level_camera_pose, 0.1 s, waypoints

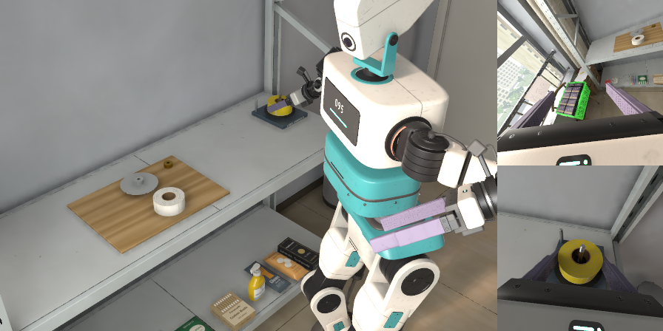R 120 1109 2084, -59 60 55, 68 0 73, 98. L 235 678 797, -86 50 11, 33 39 86, 128. Base. Camera 1904, 0 56 83, 100 0 0
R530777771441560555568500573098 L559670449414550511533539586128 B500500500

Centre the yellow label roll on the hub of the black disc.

R530777771441560554568501573116 B501500500
